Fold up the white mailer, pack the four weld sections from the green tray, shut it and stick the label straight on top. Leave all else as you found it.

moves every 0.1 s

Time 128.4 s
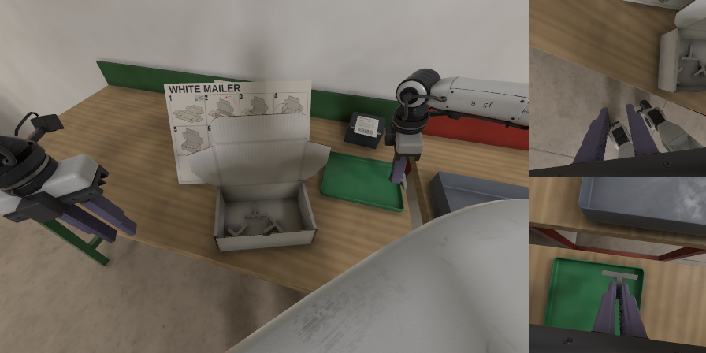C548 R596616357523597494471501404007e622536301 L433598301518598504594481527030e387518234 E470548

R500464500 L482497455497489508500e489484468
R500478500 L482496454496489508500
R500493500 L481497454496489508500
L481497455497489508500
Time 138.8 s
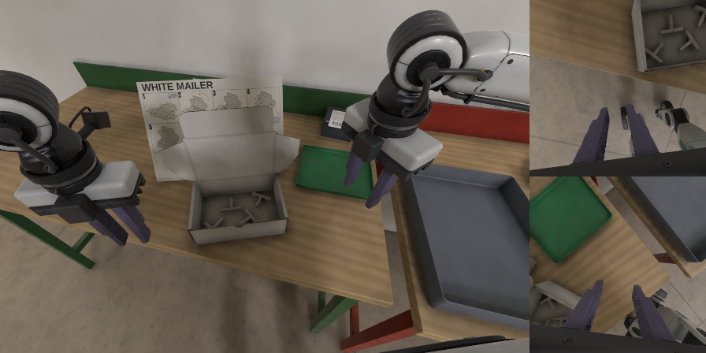C548 R550588321510599508548502412050e615528294 L442596299500600500599500514030e381512258 E492548

R491498517499504501500 L489496516500486500503
R482495535499508502500 L478492532500472500507
R479494541498509503500 L475491538500467500500
R479494540499509503500 L478491538500466500503e506496507
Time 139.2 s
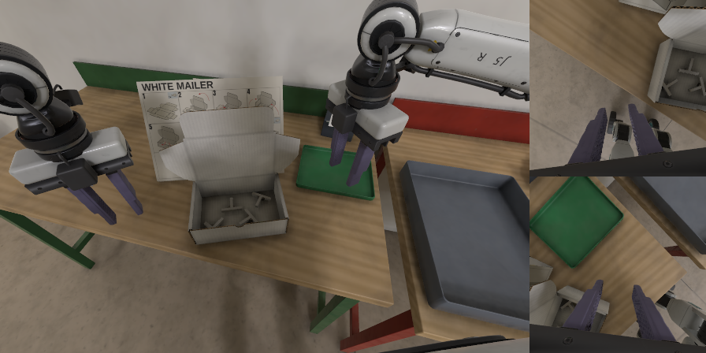C548 R543585335507600504538501407050e608527300 L433593313500600500585500553040e382512259 E492548

R480494539499509503500 L483490538500466500500e511493512
R480494540499509503500 L488489539500466500504
R479495541500509503500 L497488540501466500500
R479495541500509503500 L505488539501466501503
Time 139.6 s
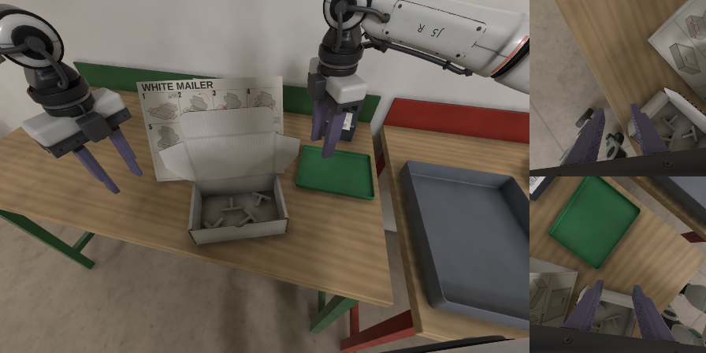C548 R534583352504600501525500403050e594526307 L429588330500600499546500589047e388510266 E492548

R479494540500510503500 L512487539501467501500
R481494537500509503500 L516487540501467500503
R488497523500505502500 L514487540501467500500e536496527
R496499508 L510488538501469500500e536497524
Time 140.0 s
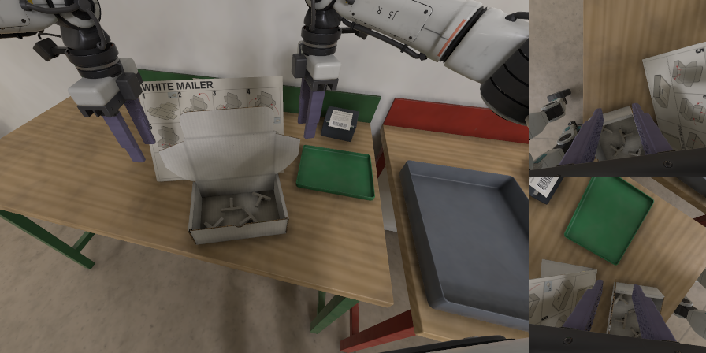C548 R527581365500600499514499401050e579525312 L435582348500600499497501600050e403508278 E492548

L505492523501481500500
L501497508501494500500
L499500501
hold
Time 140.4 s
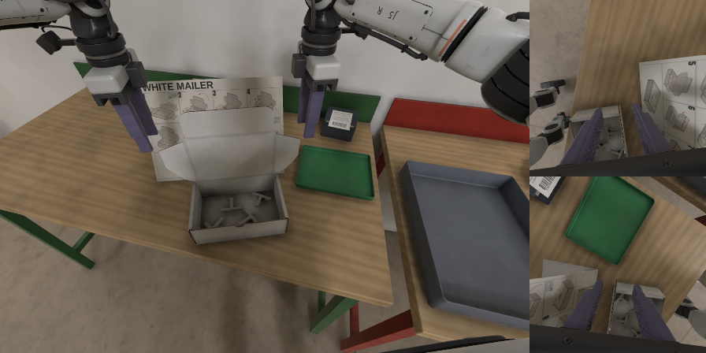C548 R527581365500600500514500401050e579525312 L436581352500600500486500599050e409508282 E492548

R500501501500500500495 L500501500501500500495
R496506500 L504506501
R491512499500500500490 L508512501500500500490
R489515499 L510515500
